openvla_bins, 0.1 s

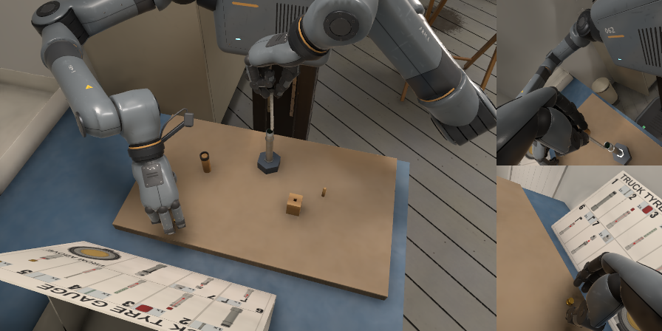R -151 96 753, 3 60 80, 25 77 -58, 35, tips 17 21 124, 26 73 125, 6 73 125, -13 40 67. L 44 -139 665, 2 58 81, 88 37 -28, 2, tips 17 -37 123, 24 -55 125, 6 -55 125, -13 -41 58. Camera 726, -3 -58 -81

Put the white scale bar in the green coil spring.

128 128 128 128 128 128 95 128 128 128 128 128 128 128 128 128 128 128 128 128 128 129 128 128 128 0 128 128 128 128 128 128 128 128 128 128 128 128
